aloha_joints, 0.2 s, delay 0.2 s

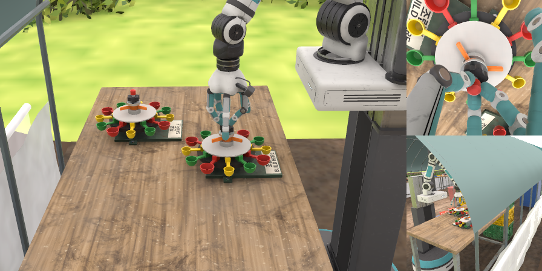R joints -27 12 134 0 34 49, 392 168 144, 0 0 -100, 92 -39 0, 10, tips 0 -13 145, 89 -29 145, 8 10 145, -8 11 145, -90 -29 144. Torso joints 725. Base. Camera 462 1385 722, 0 -89 -46, -100 1 -1
[-0.464, 0.213, 2.336, 0.006, 0.587, 0.861, 0.06, 0.000, -0.013, 0.145, 0.089, -0.029, 0.145, 0.008, 0.010, 0.145, -0.008, 0.011, 0.145, -0.090, -0.029, 0.144, 0.725, 0.000, 0.000, 0.000]

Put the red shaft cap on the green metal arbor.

[-0.465, 0.217, 2.336, 0.007, 0.585, 0.861, 0.07, 0.000, -0.014, 0.145, 0.089, -0.029, 0.145, 0.008, 0.012, 0.145, -0.008, 0.012, 0.145, -0.089, -0.029, 0.145, 0.725, 0.000, 0.000, 0.000]
